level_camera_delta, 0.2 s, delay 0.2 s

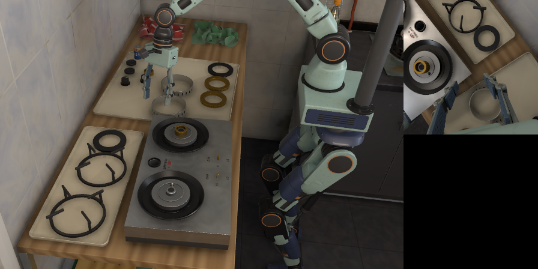R -113 839 1248, -9 98 -19, -89 1 45, 72. Base. Camera 1785, 3 62 78, 100 -5 0

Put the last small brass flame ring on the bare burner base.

R480509613497527503490 B500500500
